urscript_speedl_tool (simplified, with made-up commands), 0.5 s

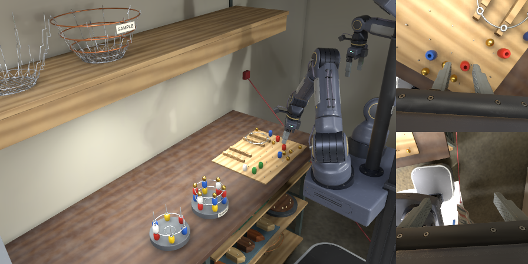R 723 616 1658, 0 100 0, 73 0 69, 110. L 388 915 1546, -23 97 5, 23 0 97, 36. Base. Camera 993, -2 48 87, 100 4 0

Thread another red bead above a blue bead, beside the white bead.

right: speedl(in_tool([0.000, 0.000, 0.000, 0.00, 0.00, 0.00]), a=5)
right: rq_move(0)
left: speedl(in_tool([-0.012, 0.014, 0.016, 0.00, 0.00, 0.00]), a=5)
left: rq_move(171)
set_base([0.000, 0.000, 0.000])
